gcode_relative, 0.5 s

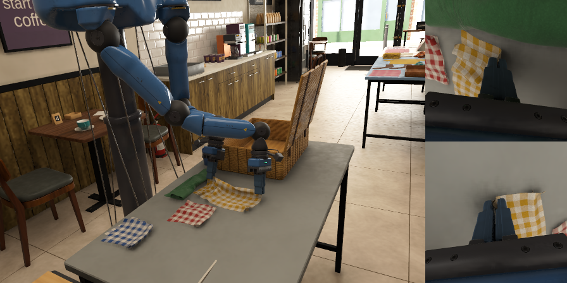R 571 -41 843, 10 -33 -94, -15 -94 31, 8. L 334 -2 842, -1 -41 -91, 14 90 -41, 2. Base. Camera 996 -1052 1451, -49 80 -34, 87 49 -7

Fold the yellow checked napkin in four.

T1 G91 G1 X0.5 Y13.4 Z-18.5 A0.1 B-1.1 C1.0 S5.0
T2 G91 G1 X-0.6 Y9.5 Z-18.7 A1.2 B-0.3 C0.5 S2.6
